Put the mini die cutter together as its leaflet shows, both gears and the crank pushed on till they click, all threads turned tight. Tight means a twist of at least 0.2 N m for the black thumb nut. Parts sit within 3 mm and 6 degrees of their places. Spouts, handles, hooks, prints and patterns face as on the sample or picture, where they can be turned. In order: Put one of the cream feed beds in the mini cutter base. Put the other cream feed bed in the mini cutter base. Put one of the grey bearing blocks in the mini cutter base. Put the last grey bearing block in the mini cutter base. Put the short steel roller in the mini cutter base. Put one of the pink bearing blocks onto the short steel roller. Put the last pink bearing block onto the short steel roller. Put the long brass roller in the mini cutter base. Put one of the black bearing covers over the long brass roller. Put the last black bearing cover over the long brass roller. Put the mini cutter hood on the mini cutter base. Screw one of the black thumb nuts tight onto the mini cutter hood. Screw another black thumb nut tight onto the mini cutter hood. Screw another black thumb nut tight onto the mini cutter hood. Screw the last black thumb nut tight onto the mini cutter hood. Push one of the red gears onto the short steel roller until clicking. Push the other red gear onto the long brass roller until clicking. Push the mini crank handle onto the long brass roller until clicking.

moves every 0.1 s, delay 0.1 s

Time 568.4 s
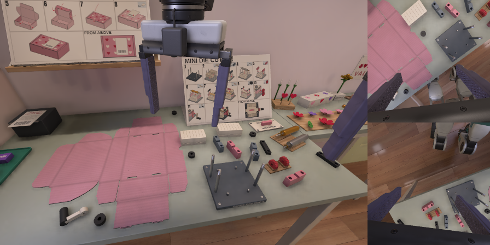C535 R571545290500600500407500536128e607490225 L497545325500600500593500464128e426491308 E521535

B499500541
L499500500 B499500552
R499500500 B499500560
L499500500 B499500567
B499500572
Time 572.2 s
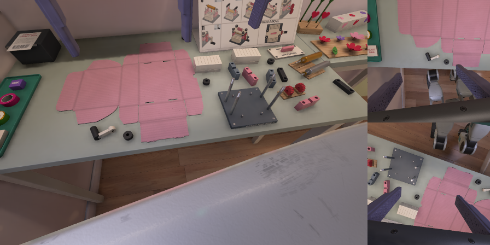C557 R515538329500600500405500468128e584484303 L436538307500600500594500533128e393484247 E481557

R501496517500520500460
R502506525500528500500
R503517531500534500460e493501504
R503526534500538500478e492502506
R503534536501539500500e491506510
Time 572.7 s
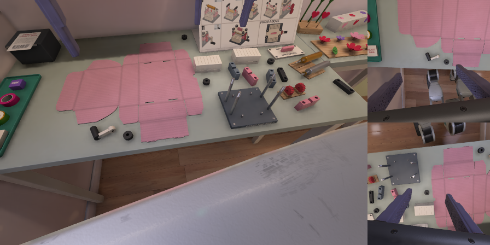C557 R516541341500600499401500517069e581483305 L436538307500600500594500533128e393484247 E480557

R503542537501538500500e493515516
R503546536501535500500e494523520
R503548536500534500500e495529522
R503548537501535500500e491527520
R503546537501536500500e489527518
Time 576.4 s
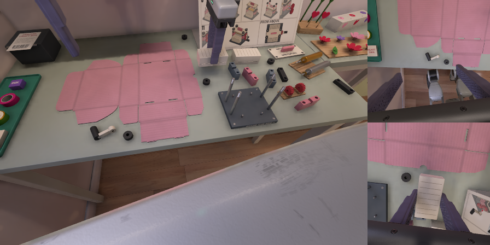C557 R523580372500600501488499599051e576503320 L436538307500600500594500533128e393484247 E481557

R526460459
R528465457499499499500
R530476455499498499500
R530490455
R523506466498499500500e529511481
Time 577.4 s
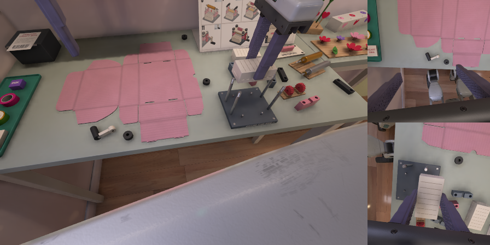C557 R544571340500600500484500599051e608506301 L436538307500600500594500533128e393484247 E481557

R500528500
R500526500e503515504
R500518500
R500510500
R500504500
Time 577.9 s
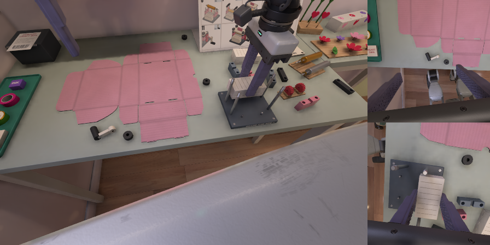C557 R544585339500600500484500599051e609513303 L436538307500600500594500533128e393484247 E481557

hold
hold
hold
R500501500
R500503500
R500505500500500499500
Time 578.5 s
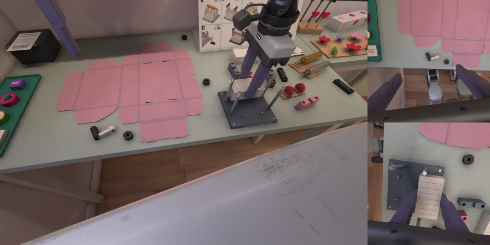C557 R544587340500600500484500599051e610513303 L436538307500600500594500533128e393484247 E481557

R500506500
R500506500
R500505500
R500503500
hold
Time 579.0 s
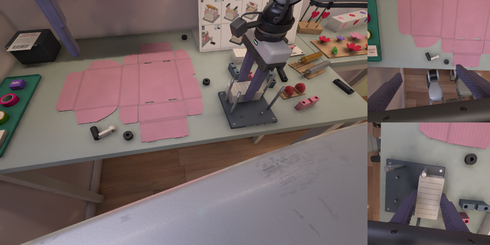C557 R544590340501600500484500599051e609514304 L436538307500600500594500533128e393484247 E480557

hold
R500500500500500500510
R500500500500500500509
hold
hold
hold
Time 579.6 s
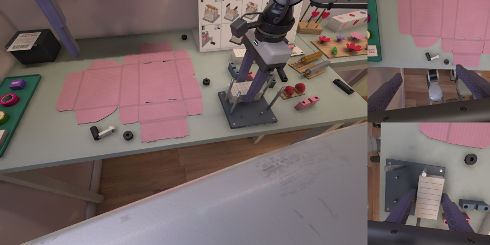C557 R544590340500600500484500599060e609514303 L436538307500600500594500533128e393484247 E480557

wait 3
R500491500
R500481501500500500508
R501473505
R503471513
R507477529500502500500
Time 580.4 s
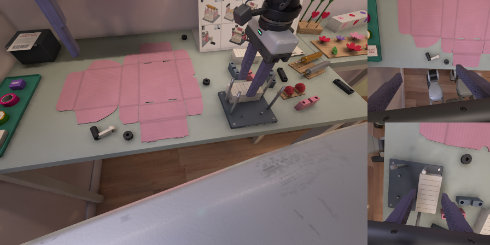C557 R544583341500600500484500599066e609512303 L436538307500600500594500533128e393484247 E481557

R512487544500503500500
R514496553500503500500e483494513
R515502556501503500500e478495517
R515507557501503499500e475500519
R515512555501503500500e472505522
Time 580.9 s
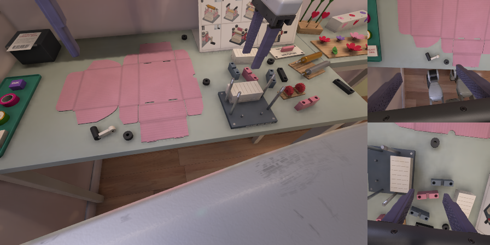C557 R551576364500600499489500599068e601509309 L436538307500600500594500533128e393484247 E480557

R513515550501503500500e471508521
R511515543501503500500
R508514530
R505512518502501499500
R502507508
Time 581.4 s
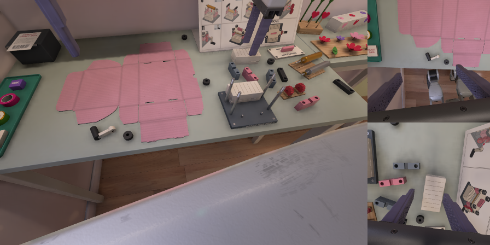C557 R557583388499600499494501600068e586514319 L436538307500600500594500533128e393484247 E481557

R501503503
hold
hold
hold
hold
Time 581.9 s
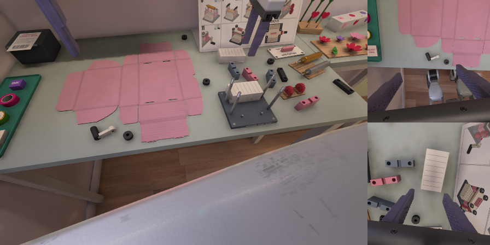C557 R558585390500600500495500600068e585515320 L436538307500600500594500533128e393484247 E480557

hold
hold
R494492500
R487485500
R473491501500501500500
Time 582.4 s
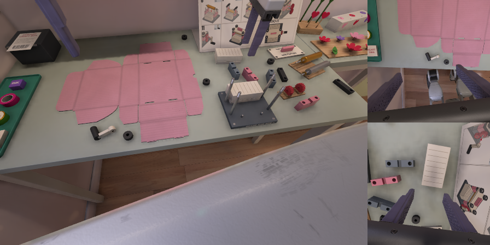C557 R557584390500600500495500600068e585514320 L436538307500600500594500533128e393484247 E481557

R465504501500502500500
R473518501
R487526500
R496525500
R499520501
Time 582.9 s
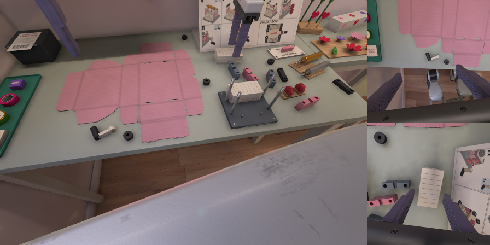C557 R544588391500600500496500600068e577516323 L436538307500600500594500533128e393484247 E481557

R500511500
hold
hold
R500499500500500500460
R500500500500500500460
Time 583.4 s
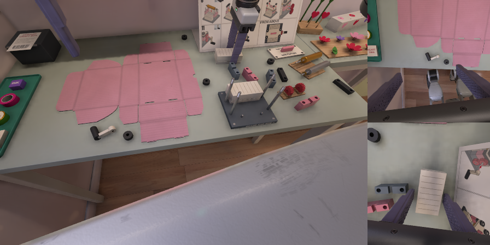C557 R544593391500600500496500600068e578518324 L436538307500600500594500533128e393484247 E480557

R500500500500500500460
R500500500500500500460
R500500500500500500490
R500500500500500500490
R500500500500500500490
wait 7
R500489500
R500478497
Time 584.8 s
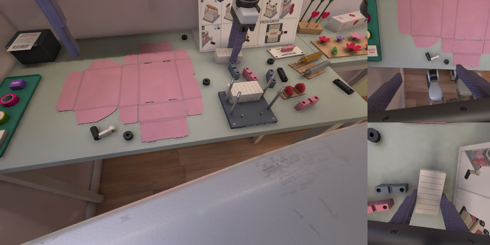C557 R544593391500600500496500600051e578518324 L436538307500600500594500533128e393484247 E481557

R501468485500499500500e512479491
R502464470e524476485
R502463457499498499500e532478479
R503467449499497499500
R503469446499497498500
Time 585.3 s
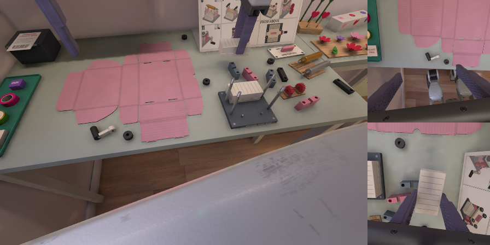C557 R544577379501600501494499600051e587508317 L436538307500600500594500533128e393484247 E480557

R502470444498497498500
R501476442498496499500
R502484439498497500500e528498476
R504492438498497501500
R504497438499497502500
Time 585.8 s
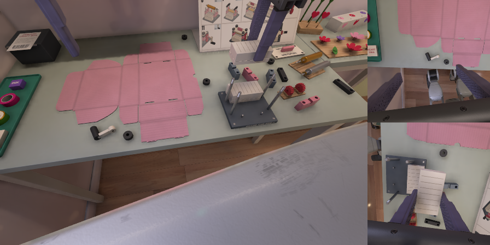C557 R546563348503600501488499599051e604504304 L436538307500600500594500533128e393484247 E481557

R504501445
R503504454498499501500
R501507469498499501500
R501512484
R500520494
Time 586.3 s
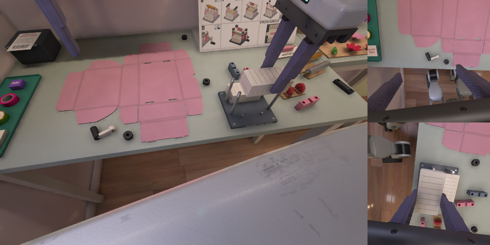C557 R547564321500600501485499599051e616511294 L436538307500600500594500533128e393484247 E481557

R500527498e503507499
R500532499
R501537499
R500533500
R500529499
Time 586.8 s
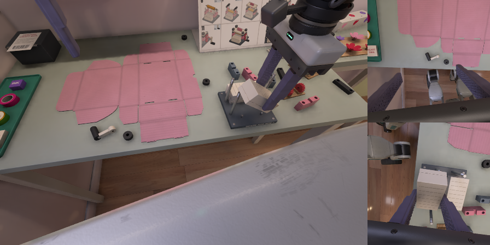C557 R547577320499600500485499599052e618516293 L436538307500600500594500533128e393484247 E480557

R499523499
R499513501
R498505501
hold
hold
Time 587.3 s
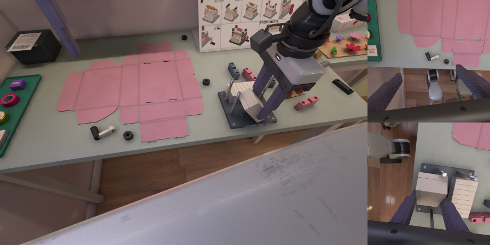C557 R548585320500600500485500599051e618518294 L436538307500600500594500533128e393484247 E480557

R500498501
R503490501
R505481501
R505477501
R503472501e499489497
R501466501
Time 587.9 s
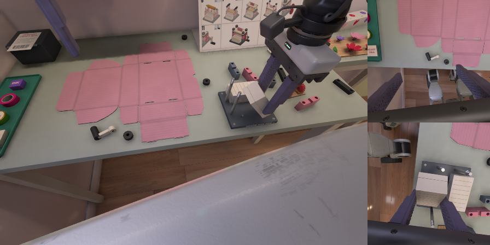C557 R549579320500600500485500599051e619518293 L436538307500600500594500533128e393484247 E480557

R501462500
R501464500
R501472500
R501481500
R501491500
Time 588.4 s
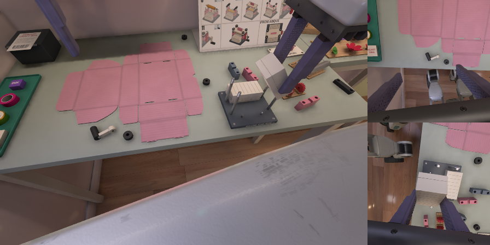C557 R550560320500600500485500599051e618511292 L436538307500600500594500533128e393484247 E480557

R500497501
hold
hold
R500494500499505502500
R499487499499511503500
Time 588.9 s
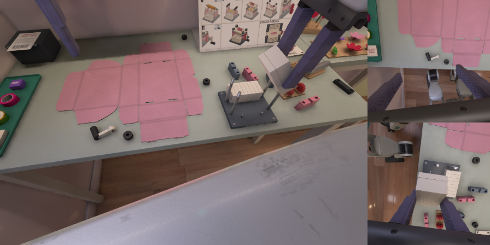C557 R550558320500600500485500599051e617510292 L436538307500600500594500533128e393484247 E481557

R498488499498521505500
R497493500497530508500
R496498500495535509500e510509490
R496501499494538509500
R496502499492539509500
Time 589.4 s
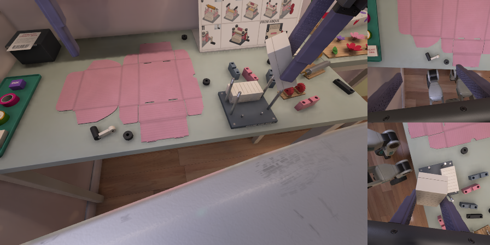C557 R549553320488599498529506596051e620513289 L436538307500600500594500533128e393484247 E481557

R497503499490539509500
R497502500488538509500
R496501500487538509500
R496500499485538508500
R497499499484537508500
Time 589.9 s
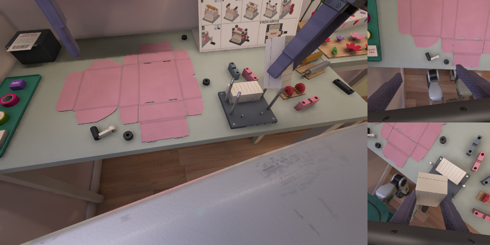C557 R547555320468594494582531549051e625523284 L436538307500600500594500533128e393484247 E480557

R497499500483536508500
R497499499481535507500
R497499499479535507500
R497499500478534507500
R497500499476533507500
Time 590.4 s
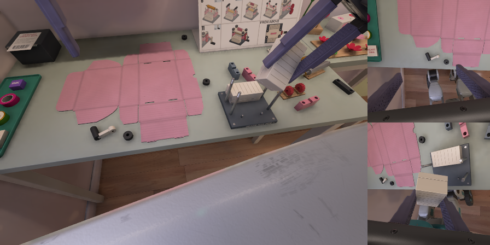C557 R545554319449586492584547473051e628532279 L436538307500600500594500533128e393484247 E480557

R497501500475532507500
R497503500473531506500
R496505500473530506500e501517491
R496509499473527505500
R497513499475524505500
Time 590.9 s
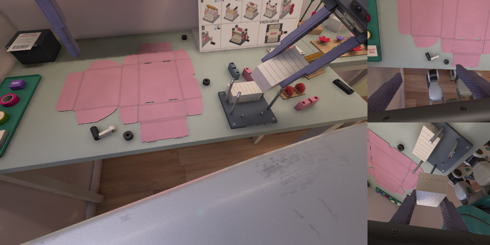C557 R544555319433573489543526414051e629540273 L436538307500600500594500533128e393484247 E480557

R498521499482517503500
R499527500489510502500
R499530500
R500530500499501500500e500509492
R500530500e500508493
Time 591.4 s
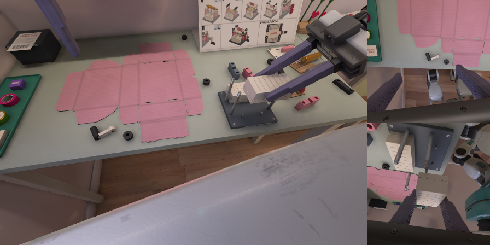C557 R542568319425565488516500401051e630547266 L436538307500600500594500533128e393484247 E481557

R500529500e501502493
R500528500e502496493
R501526500e502493495
R501519500e502494496
R500510500e501495499
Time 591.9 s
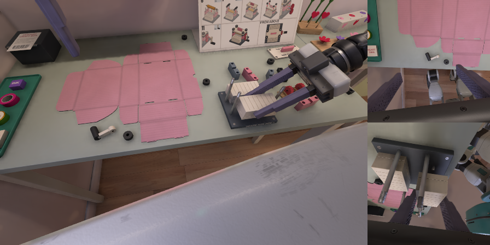C557 R542583319425565488516500401051e631547263 L436538307500600500594500533128e393484247 E481557

hold
R500501500
hold
hold
R501500500
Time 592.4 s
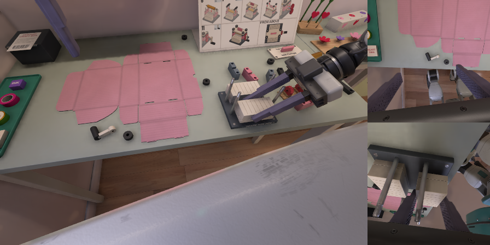C557 R542586319425565488516500401051e631546263 L436538307500600500594500533128e393484247 E480557

hold
R501503501
R500506500
R500506500
R500505500
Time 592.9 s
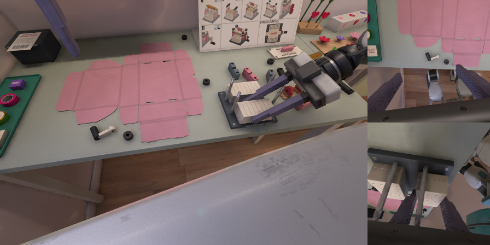C557 R543588319425565488516500401051e631545262 L436538307500600500594500533128e393484247 E480557

R500503500500501499500
R500501500
R500500500500500500500
hold
hold
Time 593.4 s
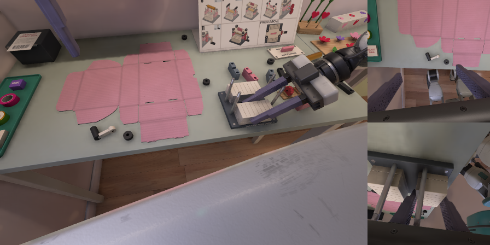C557 R543589319426566488515500401051e631545262 L436538307500600500594500533128e393484247 E481557

R500500500500500500510
R500500500500500500509
hold
hold
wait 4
R500488500
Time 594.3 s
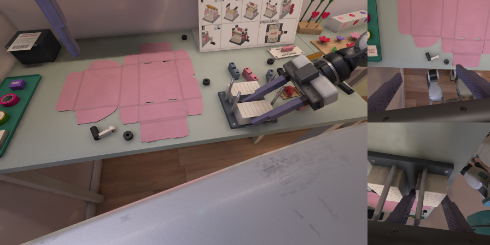C557 R543589319426566488515500401060e631545262 L436538307500600500594500533128e393484247 E480557

R500477500500500500522
R501475503499500498500
R504476508499500495500
R510472519498502490500
R518469529497503483500
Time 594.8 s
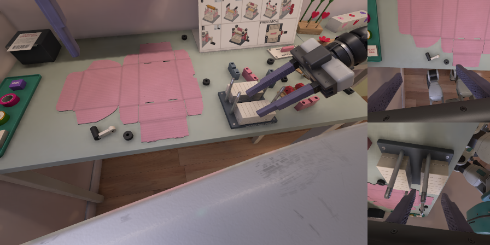C557 R544579321428568488515499401060e631543265 L436538307500600500594500533128e393484247 E480557

R531472537496505476500
R543480541496507472500
R547502544498509470500
R545525545501510470500
R536539543504510473500e484484524
